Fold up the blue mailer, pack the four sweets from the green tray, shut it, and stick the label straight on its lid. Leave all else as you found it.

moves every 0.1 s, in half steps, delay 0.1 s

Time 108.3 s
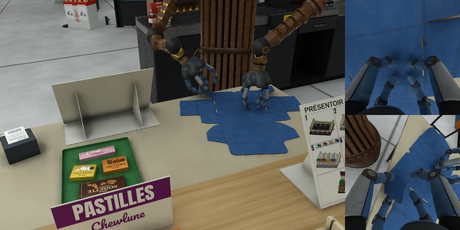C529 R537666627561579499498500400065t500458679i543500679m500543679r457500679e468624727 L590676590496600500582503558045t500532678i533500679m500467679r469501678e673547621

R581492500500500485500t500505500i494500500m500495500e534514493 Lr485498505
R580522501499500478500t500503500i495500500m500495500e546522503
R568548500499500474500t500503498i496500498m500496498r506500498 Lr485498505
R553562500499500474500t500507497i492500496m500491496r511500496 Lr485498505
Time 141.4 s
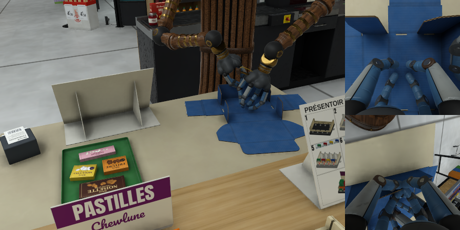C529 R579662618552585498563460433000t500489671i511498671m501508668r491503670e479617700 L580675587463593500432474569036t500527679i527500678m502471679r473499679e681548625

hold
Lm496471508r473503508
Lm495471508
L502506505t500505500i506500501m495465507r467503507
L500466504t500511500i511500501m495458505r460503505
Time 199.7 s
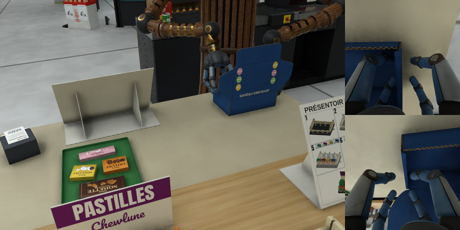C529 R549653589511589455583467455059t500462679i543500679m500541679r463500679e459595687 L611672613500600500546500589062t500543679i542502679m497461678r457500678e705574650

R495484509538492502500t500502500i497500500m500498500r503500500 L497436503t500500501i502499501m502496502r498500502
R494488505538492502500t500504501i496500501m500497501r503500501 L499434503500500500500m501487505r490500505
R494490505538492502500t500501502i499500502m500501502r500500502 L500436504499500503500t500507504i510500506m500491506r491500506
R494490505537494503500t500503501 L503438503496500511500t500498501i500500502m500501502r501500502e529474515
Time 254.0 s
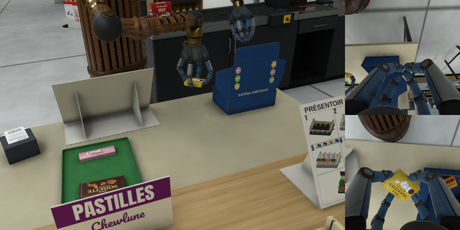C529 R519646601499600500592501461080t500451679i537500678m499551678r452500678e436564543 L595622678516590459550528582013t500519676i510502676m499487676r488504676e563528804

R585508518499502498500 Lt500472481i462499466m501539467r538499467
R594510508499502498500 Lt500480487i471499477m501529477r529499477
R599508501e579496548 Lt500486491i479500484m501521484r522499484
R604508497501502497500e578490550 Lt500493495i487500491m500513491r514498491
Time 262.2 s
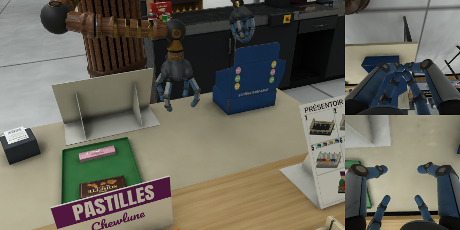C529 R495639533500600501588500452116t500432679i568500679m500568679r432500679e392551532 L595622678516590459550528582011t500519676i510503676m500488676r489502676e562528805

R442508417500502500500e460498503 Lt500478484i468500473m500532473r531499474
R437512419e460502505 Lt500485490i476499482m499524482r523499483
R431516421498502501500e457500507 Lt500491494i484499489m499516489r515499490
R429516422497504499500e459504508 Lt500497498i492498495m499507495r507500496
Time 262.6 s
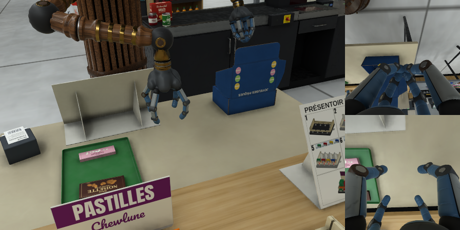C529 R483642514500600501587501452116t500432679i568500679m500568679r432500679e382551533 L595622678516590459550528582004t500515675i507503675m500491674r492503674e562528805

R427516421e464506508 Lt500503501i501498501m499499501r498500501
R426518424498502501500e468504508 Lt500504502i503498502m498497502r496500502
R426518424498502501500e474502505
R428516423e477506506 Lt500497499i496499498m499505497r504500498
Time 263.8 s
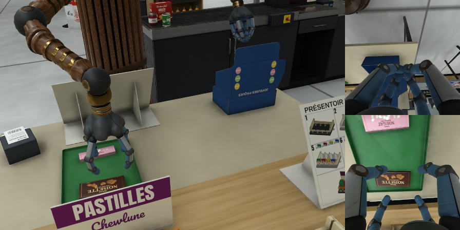C529 R435657462500600501585501448116t500432679i568500679m500568679r432500679e368556537 L595622678516590459550528582005t500515674i507502674m498490674r492503674e563528805

R476520476e518514501
Re506502499
Lt500490495i486500491m500514491r513499491
Lt500477486i469499476m500531476r530499476
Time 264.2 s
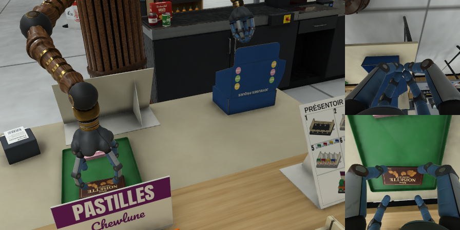C529 R428662455500600501585501448116t500432679i568500679m500568679r432500679e372559537 L595622678516590459550528582014t500520676i511503677m499486677r488502677e563528805

Lt500472481i462499466m500538466r537499467
Lt500479486i469499474m500531474r530499475
R503500501 Lt500486490i477499482m501523482r522500483
Lt500492494i484499489m500516489r515500490
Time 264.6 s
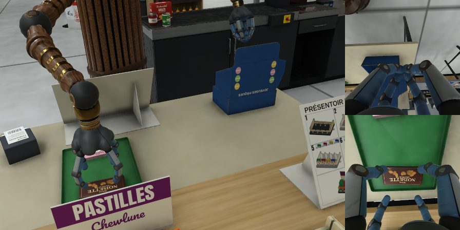C529 R428662455499600500585500448116t500432679i568500679m500568679r432500679e371559537 L595622678516590459550528582003t500514674i507502674m500491674r492502673e563528805

Lt500498498i492498495m500507495r506501496
Lt500503501i501498501m500499501r498501501
R499498503 Lt500505503i504499503m499496503r495501503
Lt500503502
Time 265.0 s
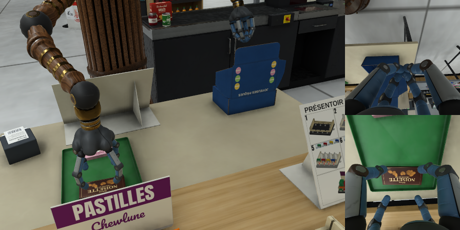C529 R429662455499600500585500448116t500432679i568500679m500568679r432500679e372559537 L595622678516590459550528582008t500517675i508502675m499489675r491503674e563528805

Lt500496498i495499497m500506496r506500497
Lt500482489i476499482m500525482r525499483
Lt500472481i463499467m501538467r538498468
Lt500477485i469499473m501532473r533498473
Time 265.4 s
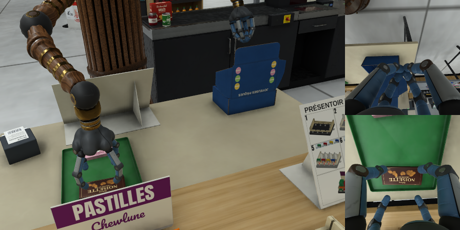C529 R429662455499600500585500448116t500432679i568500679m500568679r432500679e372559537 L595622678516590459550528582006t500516675i507502674m499490674r491503674e563528805

Lt500484490i477499482m500524482r525498482
Lt500491494i484500489m501517489r517498489
Lt500496498i492501495m501509495r509498495
Lt500502501i501501500m501500500r500498500
Lt500505502i505501502m501496502r496498502
Li504501502
Lt500502501m501499501r498499501
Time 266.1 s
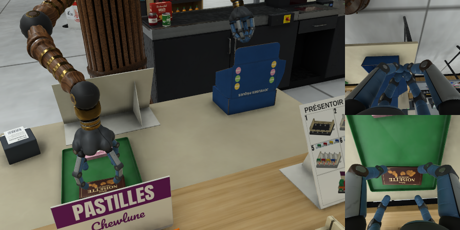C529 R429662455499600500585500448116t500432679i568500679m500568679r432500679e372559537 L595622678516590459550528582010t500517676i510502675m499487676r490502676e563528805

Lt500487493i482500489m501519488r518499489
Lt500475485i466499474m500535474r534499474
Lt500474481i463499468m500538468r537499468
Lt500481487i471499477m500529477r528499477
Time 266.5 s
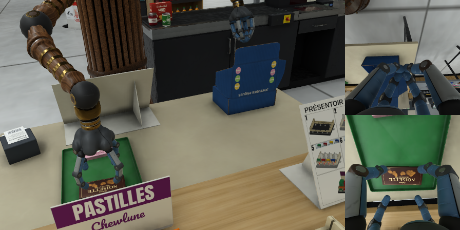C529 R429662455499600500585500448116t500432679i568500679m500568679r432500679e372559537 L595622678516590459550528582006t500515675i508503675m501490675r492502675e563528805

Lt500488492i479500485m500521485r520500485
Lt500493496i487500492m500513492r512500492
Lt500499499i495501497m499505497r504500497
Lt500505502i503501502m499496502r496501502
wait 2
Lt500493497i491499495m500510495r509499495
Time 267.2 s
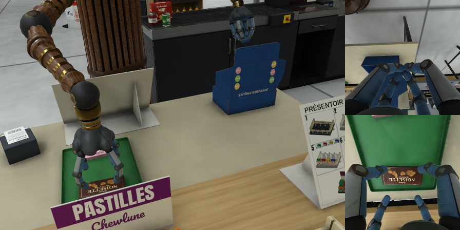C529 R429662455499600500585500448116t500432679i568500679m500568679r432500679e372559537 L595622678516590459550528582013t500519677i510504676m500487676r489503676e563528805

Lt500480489i474499481m500528482r526499482
Lt500471480i462499466m500539467r538499467
Lt500479486i470499476m500531476r530499477
Lt500486490i478500483m499522483r521499484
Lt500492494i485500490m499514490r513500491
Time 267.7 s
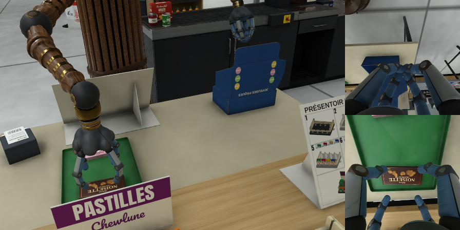C529 R429662455499600500585500448116t500432679i568500679m500568679r432500679e372559537 L595622678516590459550528582005t500516675i508504675m500491674r492503674e563528805

Lt500498498i494501496m499506496r505500497
Lt500503501i503500502m500497502r497500502
Lt500503501m500497502r496500502
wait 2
Lt500487493i482499488m500519488r518499488
Lt500475484i466498473m500534473r534499473
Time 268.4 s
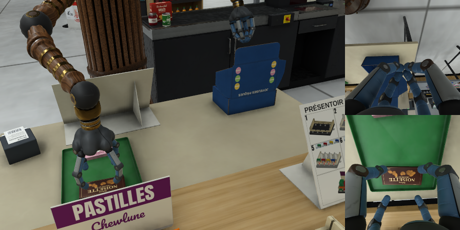C529 R429662455499600500585500448116t500432679i568500679m500568679r432500679e372559537 L595622678516590459550528582012t500520677i510504676m500488677r488504677e563528805

Lt500472481i462498466m500539466r538499467
Lt500479486i470499475m500530475r530499476
Lt500485491i477500483m500523483r523500484
Lt500491495i485500490m499515490r515500491
Lt500497498i493501496m499506496r507500496
Lt500503501i502500501m499498501r498501501
Lt500504501i503500502m498497502r497501502
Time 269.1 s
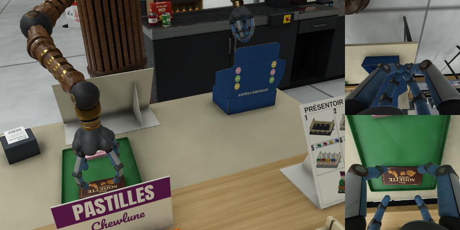C529 R429662455499600500585500448116t500432679i568500679m500568679r432500679e372559537 L595622678516590459550528582007t500517676i508504675m500490675r491504675e563528805

Rt500498500i502500500m500502500r498500500 Lm498498501
R496516502t500497500i503500500m500503500r497500500 Lt500498499i498500498m499503498r503500498
R495540502 Lt500484491i479499485m500522485r521499485
R497544503 Lt500473482i464499470m500535470r535499470
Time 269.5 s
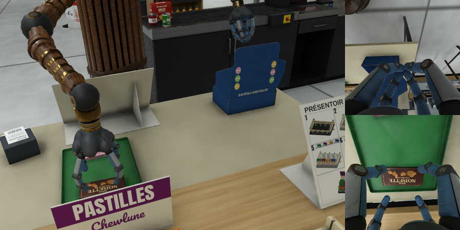C529 R428664455499600500585500447119t500430679i569500679m500569679r431500679e372560537 L595622678516590459550528582012t500520677i510504676m498489676r489505676e563528805

R499532503500502500500 Lt500476484i468499473m500532473r532499473
R499522503 Lt500483490i476499482m501523482r524499482
R497518503 Lt500490494i484498489m501515489r516499489
R499516503 Lt500496497i492499495m501507495r508500495
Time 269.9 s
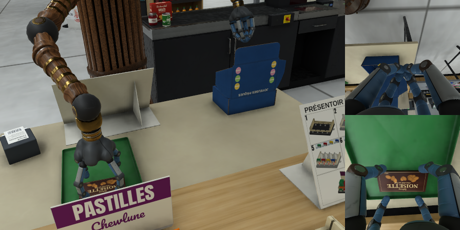C529 R428672455499600500585501447122t500429679i571500679m500570679r429500679e376565538 L595622678516590459550528582004t500515675i506503674m498492674r492504674e563528805

R498514501 Lt500502501i501499501m502499501r500500501
R499510503 Lt500504501i504500502m502496502r497500502
R501502502
hold
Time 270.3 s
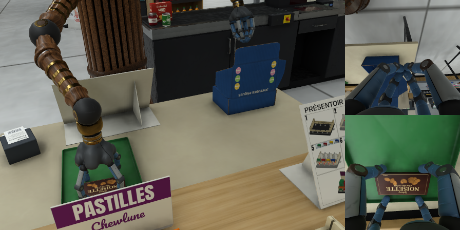C529 R428675455499600500585501447121t500429679i571500679m500570679r429500679e377567538 L595622678516590459550528582011t500519676i509503676m499488676r490504676e563528805

Lt500490495i487499492m501514492r512499492
Lt500478487i470499478m500531478r529499478
Lt500473482i463499469m500538468r537499469
Rm499501500 Lt500481488i471499478m500529478r528499478
Lt500487492i479499485m500521485r520499485
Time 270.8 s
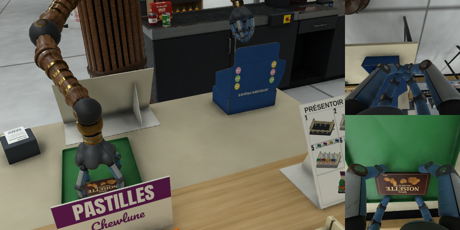C529 R428675455499600500585501447121t500429679i571500679m500570679r429500679e377567538 L595622678516590459550528582005t500515675i507503675m499491675r492503674e563528805

Lt500493496i487500492m500513492r512498492
Rm499502501 Lt500499499i496500497m500504497r504499498
Lt500504502i503501502m499497502r497499502
hold
Li502501501
Lt500497498i495501497m500505496r505499497
R498496501m499502500 Lt500483490i477500484m500523483r522499484
R497496503 Lt500473482i464500469m499536469r535499470
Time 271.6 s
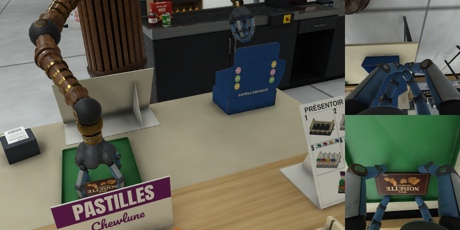C529 R428675455500600500585500447121t500429679i571500679m500570679r429500679e377567538 L595622678516590459550528582012t500519677i510503676m498488677r489503676e563528805

R498496510m498502499e497494499 Lt500478485i469500474m499530475r530499475
R497500512m499501499e496494500 Lt500485490i477500482m500522483r522499483
R495502509 Lt500491494i485499489m500514490r515500490
R497504503m501499500 Lt500497498i493499496m500506496r506500496
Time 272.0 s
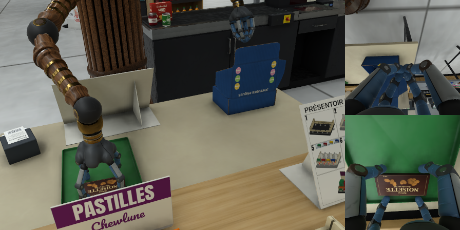C529 R428675457499600500585501447123t500429679i571500679m499572679r429500679e375566538 L595622678516590459550528582004t500515675i506503674m498491674r492504674e563528805

R499508503 Lt500503501i502499501m501498501r498501501
R499506503t500505500i495500500m501500500 Lt500504501i504498502m501496502r496501502
Lt500503501
Rt500505500 Lt500498499i496499498m501504498r503500499
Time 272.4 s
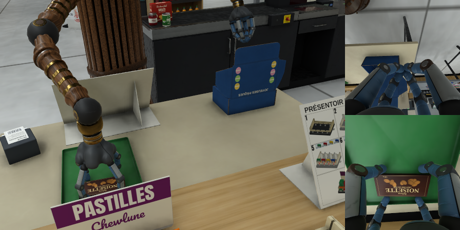C529 R428676457500600500585500447123t500429679i570500679m499571679r429500679e375566538 L595622678516590459550528582010t500518676i508503675m499489675r490504675e563528805

Rt500505500i495500500 Lt500484491i478499484m500522484r522499485
Rt500505500i495500500 Lt500473482i465499469m501536469r537499470
Rt500505500i495500500 Lt500475483i467499470m501533470r535499470
Rt500505500i495500500 Lt500482488i475499479m501525479r527499479
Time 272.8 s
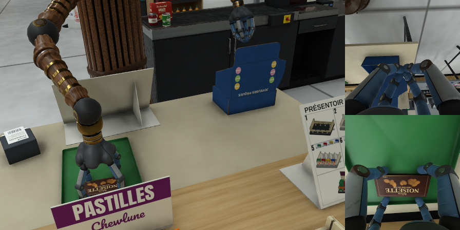C529 R428676457500600500585500447115t500437679i567500679m499572679r429500679e375566538 L595622678516590459550528582004t500515674i506502674m498491673r492504674e563528805

Rt500505500i495500500 Lt500488492i482500486m501518487r519498486
Rt500501500i495500500 Lt500494496i490500493m500511493r512498493
Ri495500500 Lt500500499i498501499m500503499r503498499
Ri495500500 Lt500505502i506501503m500496503r496498503
Ri495500500
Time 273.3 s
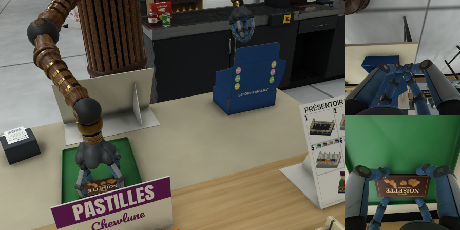C529 R428676457500600500585500447112t500440679i562500679m499572679r429500679e375566538 L595622678516590459550528582008t500517675i508502674m498489674r491503675e563528805

Ri495500500
Ri495500500 Lt500490495i486500492m500514491r513499491
Ri495500500 Lt500478487i468499477m500532477r530499477
Rt500503499i497500499m501496500r504500500 Lt500472481i461499467m500539467r537499467
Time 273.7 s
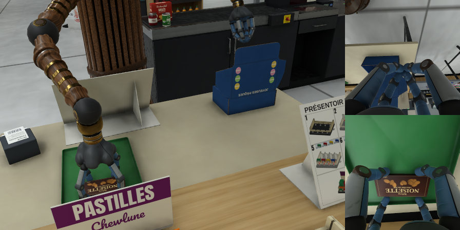C529 R428676457500600500585500447112t500440679i559500679m499572679r429500679e375566538 L595622678516590459550528582007t500516675i508503674m499489674r491502674e563528805

Rt500507498i492500498m501490499r510500499 Lt500479486i469499475m500531475r530498475
Rt500510498i486500497m501485499r515500499 Lt500486491i477499483m500523483r523499483
Rt500510498m500485499r515499499 Lt500492494i485499489m501515489r515499489
Ri488502498r513498499 Lt500497498i493498496m501507496r507500496
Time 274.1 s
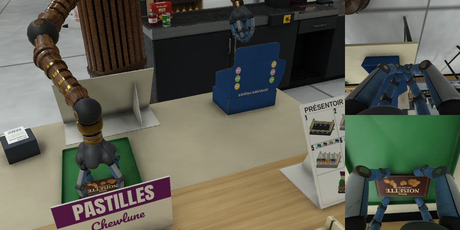C529 R428676457500600500585500447106t500443678i555498678m499569678r431502678e375566538 L595622678516590459550528582004t500514674i507502674m499491674r492503674e563528805

Ri489504498m502487499 Lt500503501i501499501m501499501r498500501
Rr513496499 Lt500505502i504499502m501496502r495500502
R499498503m503488499
R499492503 Lt500497499i497499498m501504498r503500498
R498478501 Lt500483491i478499484m501524484r522500485
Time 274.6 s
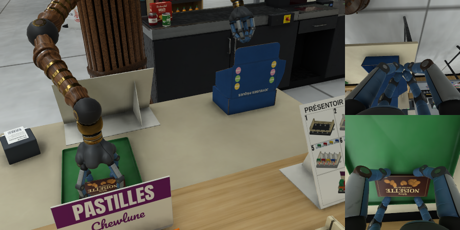C529 R428676457500600500585500447105t500443678i555498678m498568678r432502679e375566538 L595622678516590459550528582013t500520676i511502676m500486676r488503676e563528805

R498458501i490505497r513495498 Lt500472482i464499469m501537469r537499470
R498446501 Li466499470m501535470r534499471
R499438503 Lt500482488i473499479m500527479r527499480
R499448503e490470493 Lt500488492i481500486m500519486r519499487
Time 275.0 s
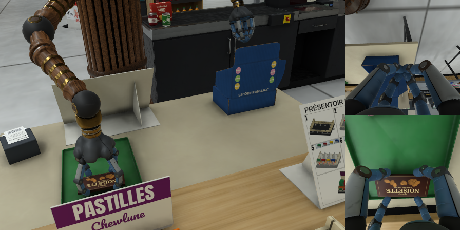C529 R428669457499600500585500447105t500443678i555498678m498568678r432502679e372563538 L595622678516590459550528582003t500513674i507502674m500491674r493502673e562528805

R499472503i490506498m505489499r512494498 Lt500494496i489500493m500511492r511498493
Lt500500499i497501499m499503498r503499499
Lt500505502i505501503m499496502r495499503
Rm505488499r512493499
